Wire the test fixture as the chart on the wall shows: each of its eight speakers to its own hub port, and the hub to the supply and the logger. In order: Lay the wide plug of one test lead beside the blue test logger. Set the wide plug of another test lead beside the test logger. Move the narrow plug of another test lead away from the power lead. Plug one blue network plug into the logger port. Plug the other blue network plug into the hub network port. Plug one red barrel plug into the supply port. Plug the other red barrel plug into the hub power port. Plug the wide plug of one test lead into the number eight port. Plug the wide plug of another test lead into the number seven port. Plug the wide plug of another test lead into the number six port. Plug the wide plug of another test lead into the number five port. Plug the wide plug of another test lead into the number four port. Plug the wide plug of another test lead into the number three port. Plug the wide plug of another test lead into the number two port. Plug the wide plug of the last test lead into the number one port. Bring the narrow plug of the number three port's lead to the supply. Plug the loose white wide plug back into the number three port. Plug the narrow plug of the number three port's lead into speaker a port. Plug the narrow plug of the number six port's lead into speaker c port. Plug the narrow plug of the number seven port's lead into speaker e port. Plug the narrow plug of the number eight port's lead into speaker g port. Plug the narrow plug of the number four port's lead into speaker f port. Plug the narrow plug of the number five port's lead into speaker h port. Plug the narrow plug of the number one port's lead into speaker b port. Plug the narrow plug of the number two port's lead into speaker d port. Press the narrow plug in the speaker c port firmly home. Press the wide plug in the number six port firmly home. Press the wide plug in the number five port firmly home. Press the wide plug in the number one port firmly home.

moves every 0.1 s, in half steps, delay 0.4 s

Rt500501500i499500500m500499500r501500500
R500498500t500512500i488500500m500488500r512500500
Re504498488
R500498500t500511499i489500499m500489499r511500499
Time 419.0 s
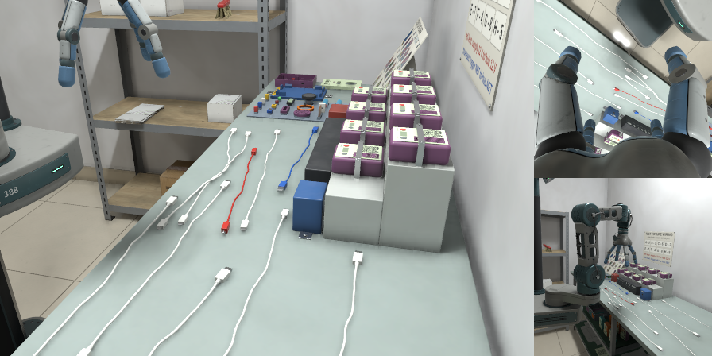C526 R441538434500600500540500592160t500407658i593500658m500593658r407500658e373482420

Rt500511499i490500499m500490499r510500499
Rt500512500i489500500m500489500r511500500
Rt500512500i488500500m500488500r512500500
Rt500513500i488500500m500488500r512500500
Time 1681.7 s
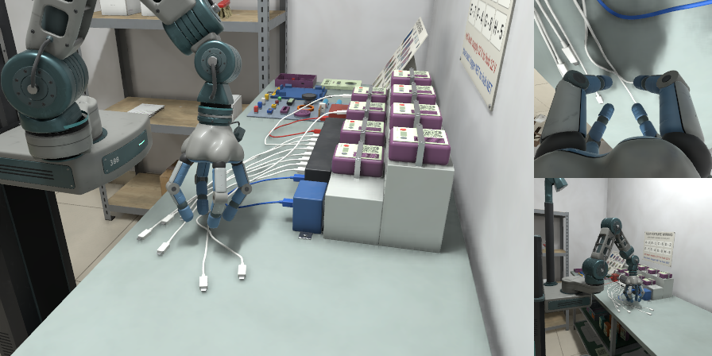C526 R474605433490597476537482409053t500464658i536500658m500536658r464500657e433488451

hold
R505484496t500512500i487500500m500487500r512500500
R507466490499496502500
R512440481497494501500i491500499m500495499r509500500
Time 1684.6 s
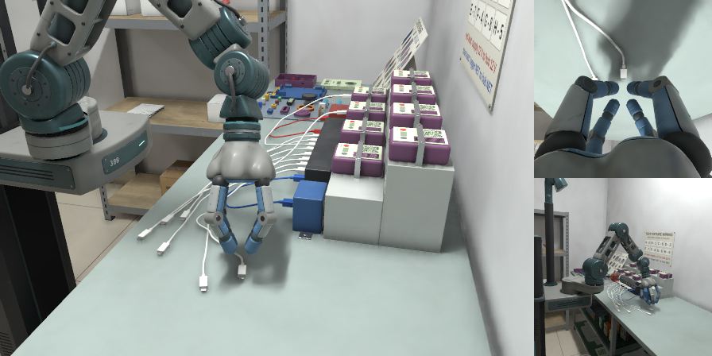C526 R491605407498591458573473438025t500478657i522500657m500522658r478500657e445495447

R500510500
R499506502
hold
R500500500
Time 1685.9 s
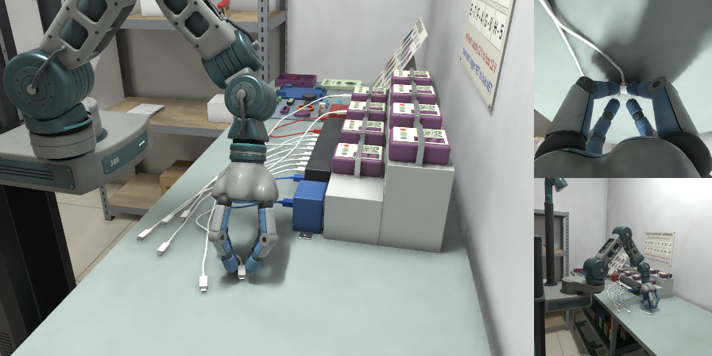C526 R491613407493590458575476438019t500481658i519500657m500519658r481500657e452500447

Rt500501500i495500500m500494500r505500500
Rt500500499i499500499m500494500r505500500
Rm500494500r506500500
Rt500503498i496500498m500497498r502500498
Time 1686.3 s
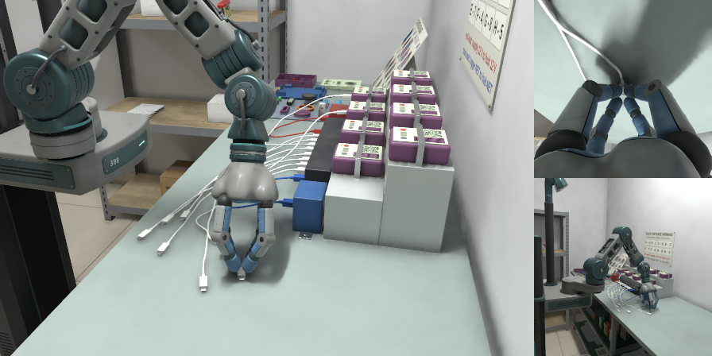C526 R491613407493590458575476438010t500486658i515500658m500514658r486500658e452500447

Rt500506498i491500497m500493496r507500496
Rt500509496i487500494m500488492r511500493
Rt500511495i485500493m500486492r513500493
hold
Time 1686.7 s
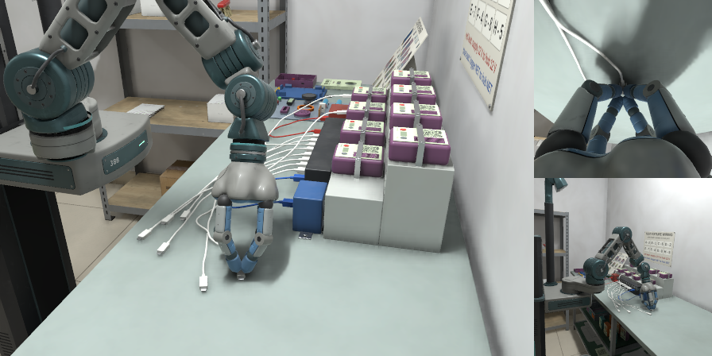C526 R491613407493590458575476438007t500485658i514500658m500511659r489500659e452500447

Rr512500493
Ri485500492
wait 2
R500498500
R500494500
R500484500t500508496i489500494m500491495r508500495
R499474502500498500500t500506497i492500496m500494497r505500497
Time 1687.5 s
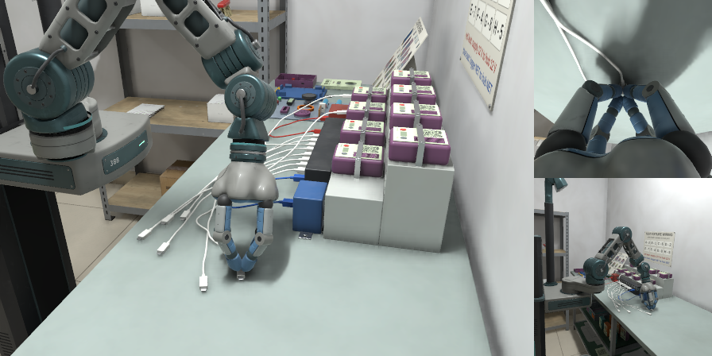C526 R491613407493590458575476438005t500485658i514500658m500510658r490500657e452500447

R497462510500496500500
R494452524501492498500m500494497
R491450545502486496500
R487454561504480497500i491500496r507500497
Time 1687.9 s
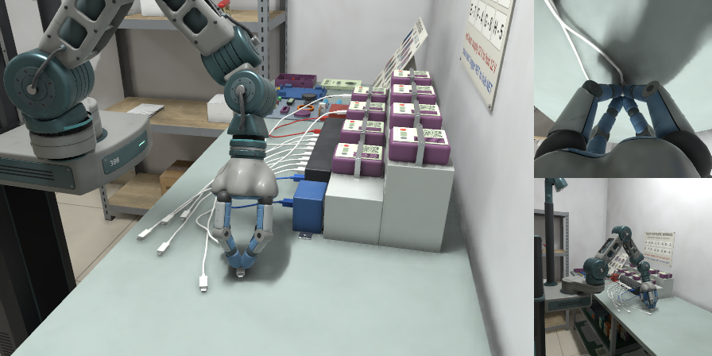C526 R491610407493590458575476438006t500485658i514500658m500510658r490500657e450498448

R484456571504476497500t500507497i490500495m500492496r508500496
R484456575505474496500t500508496i489500494m500491495r509500495
R483456577505474496500t500509496i487500494m500490494r510500495
R482458579506474496500t500510495i486500493m500488493r511500494
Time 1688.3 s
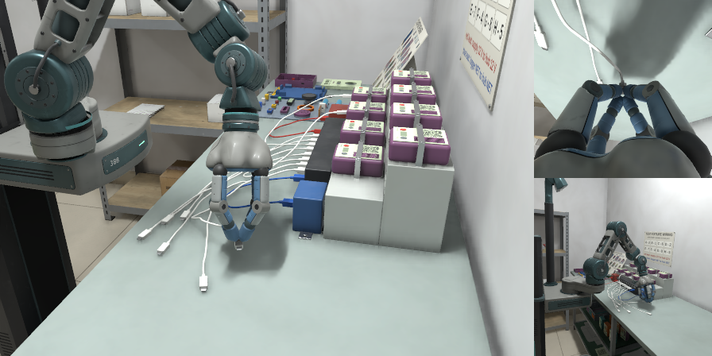C526 R489599416500591458580476446006t500485658i514500658m500510658r489500657e440491451

R487462579505474498500i485500492m500487493r512500493
R491464579505472498500t500510495
R497472581506470501500
R504482585506468501500
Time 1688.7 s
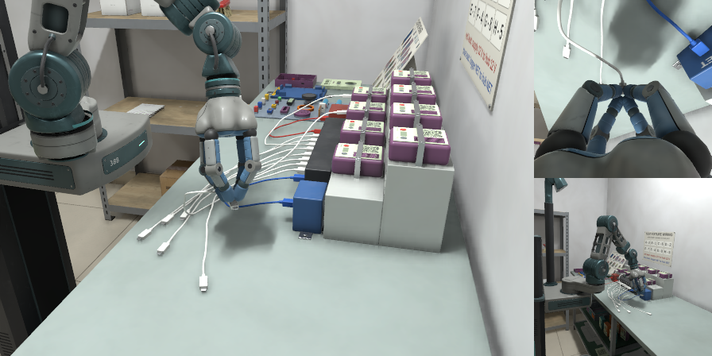C526 R486590432511592462588474462005t500486658i514500659m500510657r490500657e425485454

R514490586507468504500
R519494586506466505500t500509496i487500493m500490494r510500495
R521496587506466505500t500508496i488500494m500491495r509500495
R520496589506466505500t500506498i492500496m500494497r505500498
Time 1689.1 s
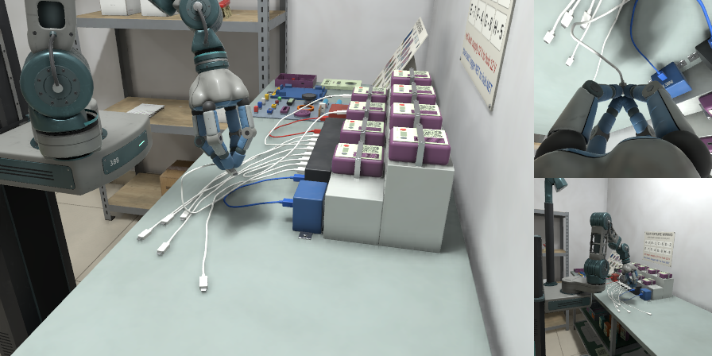C526 R484584448518593468594474478005t500486658i514500659m500509657r490500657e417483454

R520496589506464505500
R521496587504464505500m500494497
R519494586504466505500r506500497
R522494585504466505500
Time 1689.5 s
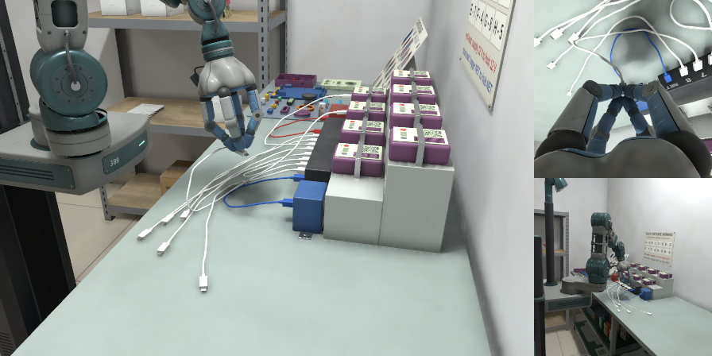C526 R489583469522595478597478504005t500486658i514500659m500510657r490500657e420483457

R529488575504468506500
R541480566504474506500
R561472552504480506500
R577474537505482507500e558516532
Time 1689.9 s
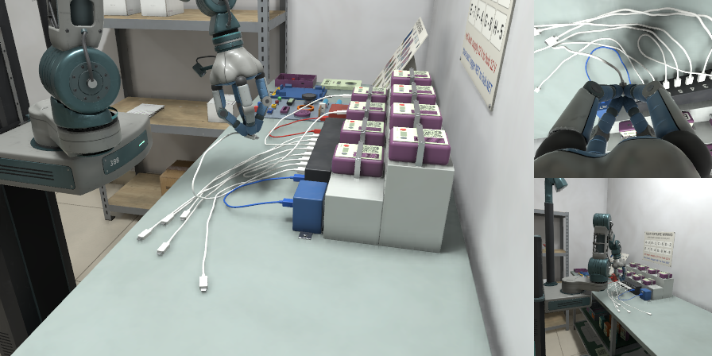C526 R493582485523596486595481526005t500486658i515500659m500510658r489500658e425483461

R587494527504484509500e569526531
R585520519503486508500i490500496
R575546516504490506500t500506497i489500495m500492496r508500496
R565560513504492505500t500507496i488500494m500491495r509500495
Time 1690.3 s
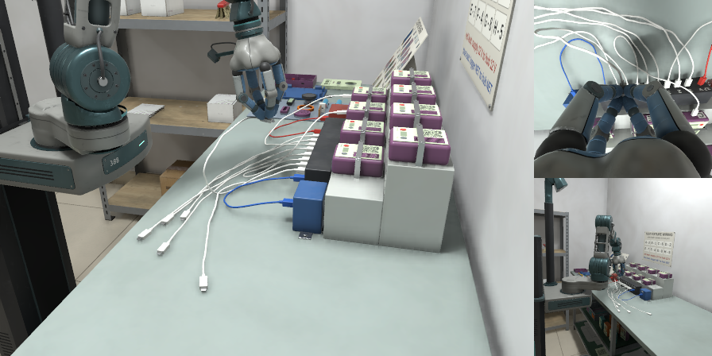C526 R505577500520598493589485544005t500486658i515500659m500510658r489500658e436485470

R552558504501494503500t500508495i487500493m500490494r510500494
R540548496t500509495i485500492m500488494r511500494
R527536496501500498500i484500491m500487493r512500493
R513526496
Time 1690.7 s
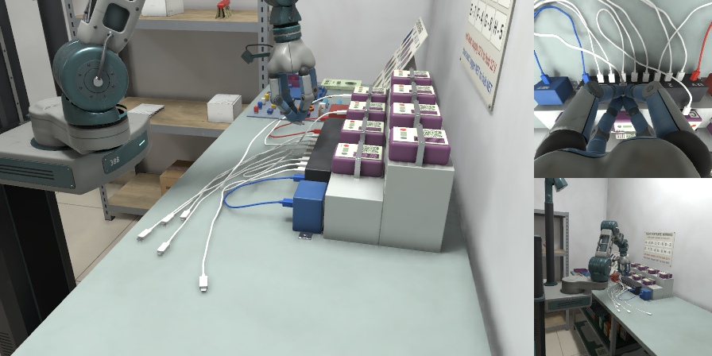C526 R522585503514599496585490551004t500486658i515500659m500510658r490500657e453492476

R505518498t500507496i485500492m500490494r510500494
R503514499t500505498i489500495m500493497r506500497
R500510500t500504498i491500495m500495497
R500506500r506500497
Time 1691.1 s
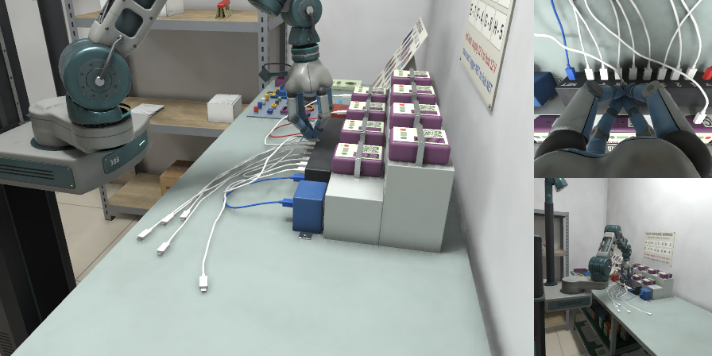C526 R528593503513599497585490552003t500487657i515500659m500509657r490500657e460497479

Rt500505498i489500495m500493497r507500497
R500506500t500506497i488500494m500492496r508500496
Rt500507497i487500494m500491495r510500495
Rt500508496i485500493m500489494r511500494
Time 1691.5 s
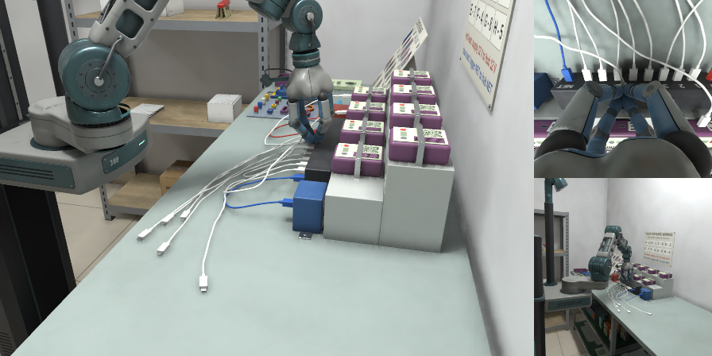C526 R528595503514599497585490552004t500487657i515500659m500510657r490500657e461497479

Rt500497500i502500500
hold
hold
Rt500497499i502500500r511500494
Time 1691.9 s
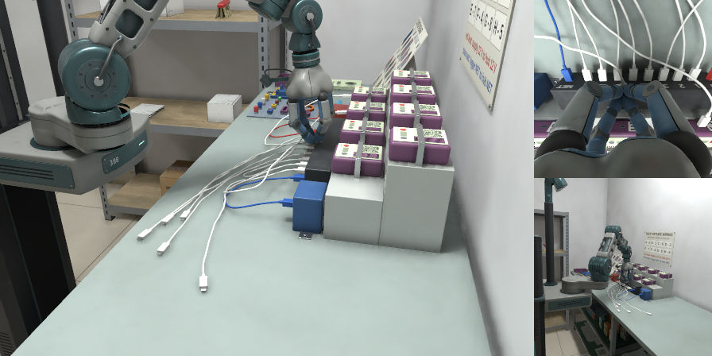C526 R528595503514599497585490552004t500487658i515500659m500510657r490500657e461497479

Rt500497499i502500500
Rt500497499
Rt500497500i502500500
Rt500496500i502500500
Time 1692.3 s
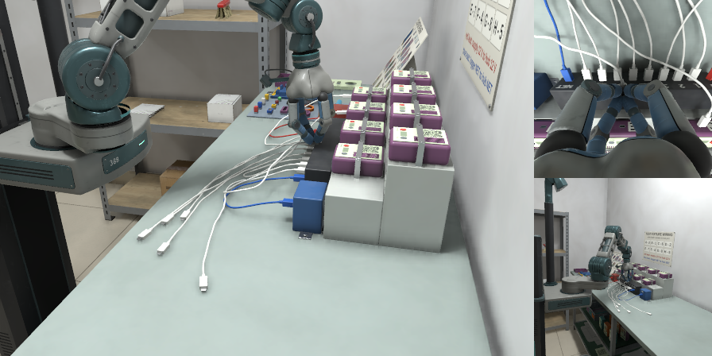C526 R528595503514599497585490552007t500484657i515500658m500509657r490500657e461497479

Rt500495501i502500500
Rt500495501i503500500
Rt500494501
hold
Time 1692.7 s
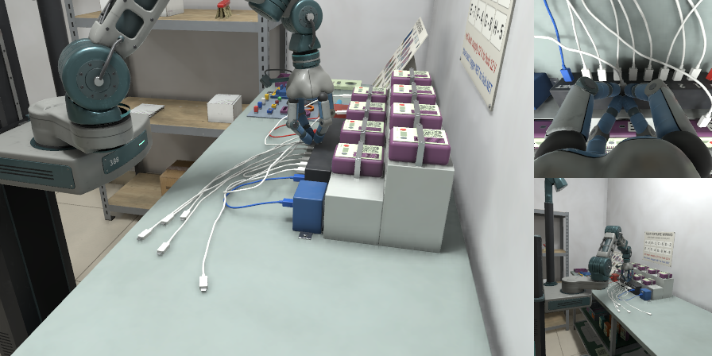C526 R528595503514599497585489552011t500479656i517500658m500509657r490500657e461497479

Ri502500500
Ri502500500
Ri502500500
Ri502500500
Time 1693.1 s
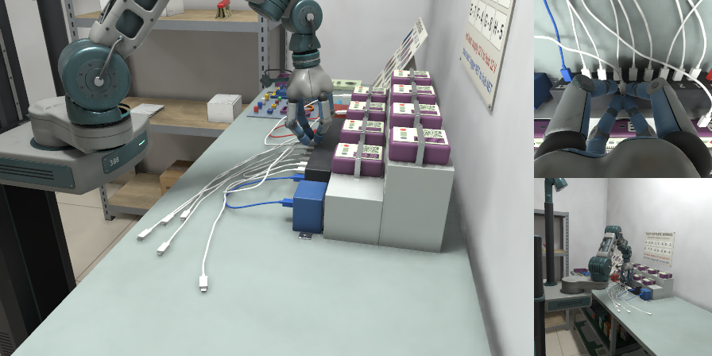C526 R528595503514599497585489552017t500473658i520500658m500509657r490500657e461497479

Ri502500500
Ri502500500
Ri502500500
Ri502500500
Ri502500500
Ri502500500
Ri502500500
Ri502500500
Ri503500500
Ri502500500
hold
R498504499499498497500
R496506498497498492500
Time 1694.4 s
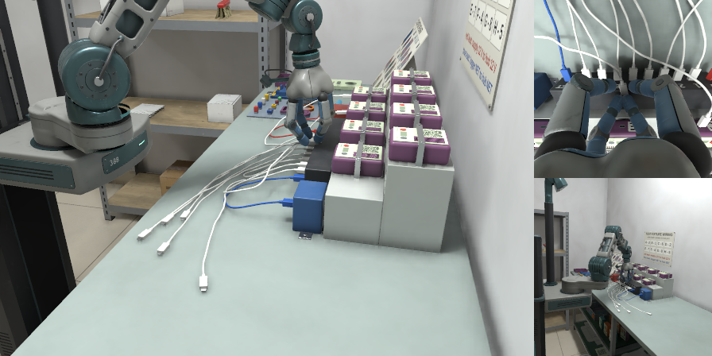C526 R528595503514599497585489552018t500472658i528500658m500509657r490500657e461497479

R494506499495500484500
R493508501493502478500
R492508503493502474500
R491508500492500471500
R492510498491500469500
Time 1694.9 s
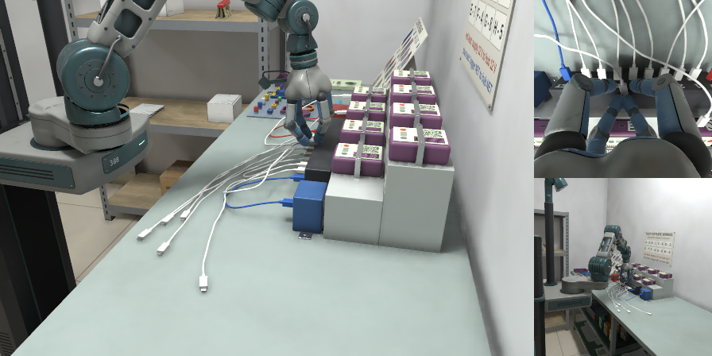C526 R528595503521598496584485553018t500472658i528500658m500509657r490500657e458496479

R492510498490500468500
R494510499490500470500
R494508499492500476500
R496506500494500481500
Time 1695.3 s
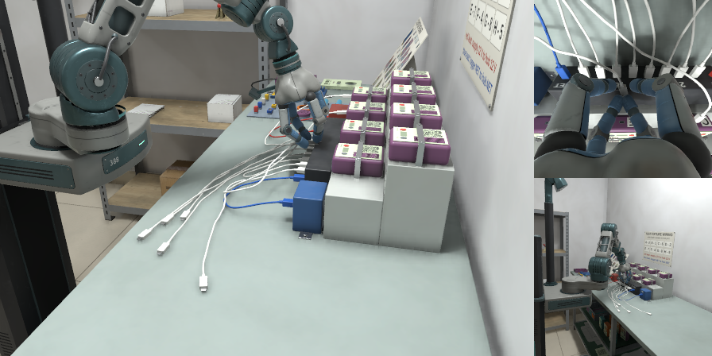C526 R527596503538592492580472553018t500472658i528500658m500509657r490500657e453494480

R496504498495500488500
R498502499498500495500
hold
hold
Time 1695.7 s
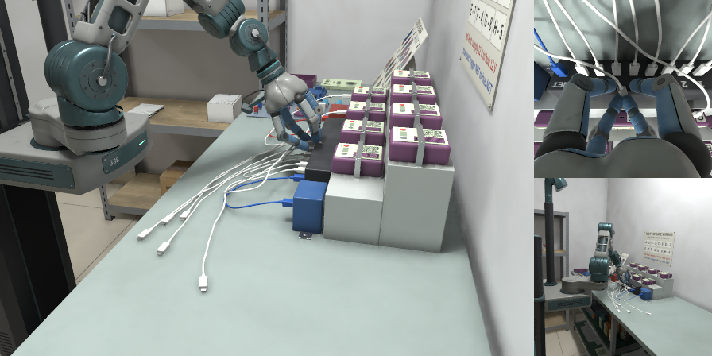C526 R527596503557581487572458555019t500472658i528500658m500509657r490500657e448494484

R500502500
R501502503
hold
R501502503
R501500503
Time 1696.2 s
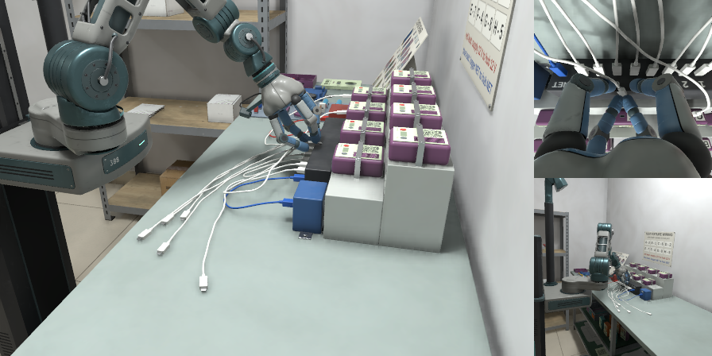C526 R527597503559579486571457556019t500472658i528500658m500509657r490500657e447495485

hold
hold
hold
Rt500504500
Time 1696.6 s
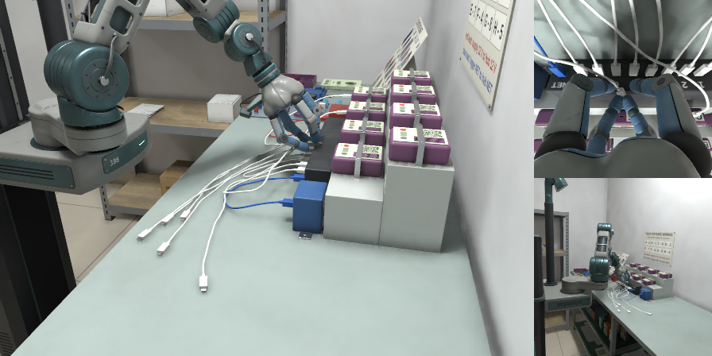C526 R527597504559579486571457556019t500472658i528500658m500509657r490500657e448495485

hold
Rt500504499
Rt500505499
Rt500505499
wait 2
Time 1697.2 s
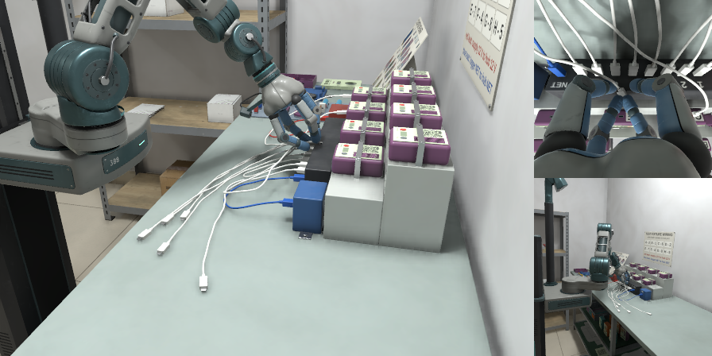C526 R527597504559579486571457556016t500474658i528500658m500509657r490500657e448495486

Rt500499499
Rt500497500
Rt500495500
Rt500497501
